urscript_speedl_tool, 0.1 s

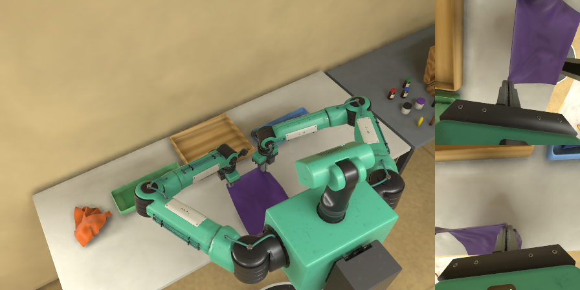R 173 1436 1063, 1 100 -1, 79 0 61, 3. L 21 1436 983, 8 100 4, 49 0 -87, 2. Base. Camera 1566, -2 77 64, 100 2 0

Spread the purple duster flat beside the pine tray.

speedl(in_tool([0.109, 0.012, 0.072, 0.00, 0.00, 0.00]), a=5) # right
rq_move(255) # right
speedl(in_tool([-0.006, -0.105, 0.068, 0.00, 0.00, 0.00]), a=5) # left
rq_move(255) # left
set_base([0.000, 0.000, 0.00])
